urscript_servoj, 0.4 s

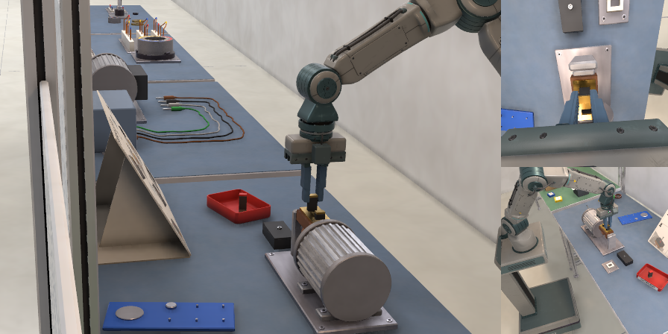R joints 50 39 52 100 -35 59 -86, 559 -113 1010, 0 1 -100, -98 -19 0, 17. Torso joints 551. Base. Camera 809 1425 1570, -8 -95 -31, -100 7 3
servoj([0.8727, 0.6722, 0.9144, 1.7431, -0.6050, 1.0327, -1.5006])
rq_move(216)
set_torso([0.551])
set_base([0.000, 0.000, 0.0000])

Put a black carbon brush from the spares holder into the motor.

servoj([0.8580, 0.6972, 0.8893, 1.7588, -0.6292, 0.9949, -1.4852])
rq_move(255)
set_base([0.000, 0.000, 0.0003])
